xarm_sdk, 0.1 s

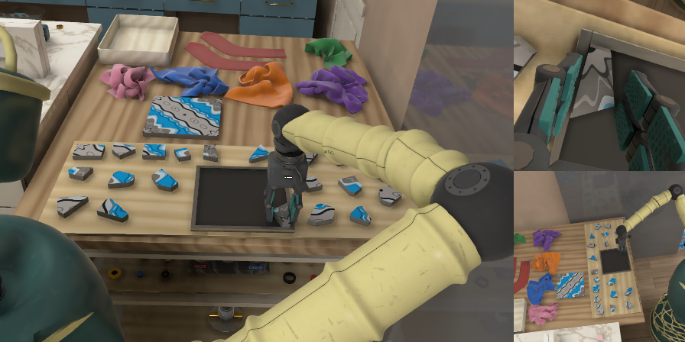R 663 -35 862, 1 1 -100, -67 75 1, 43. Base. Camera -63 -492 1615, 64 47 -60, 63 -77 6
arm.set_servo_cartesian([662.6, -35.4, 861.8, 179.7, 0.7, -138.3])
arm.set_gripper_position(329)
base.move(0.0, 0.0, 0.0)

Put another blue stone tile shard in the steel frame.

arm.set_servo_cartesian([663.2, -34.8, 873.6, 179.7, 0.7, -138.3])
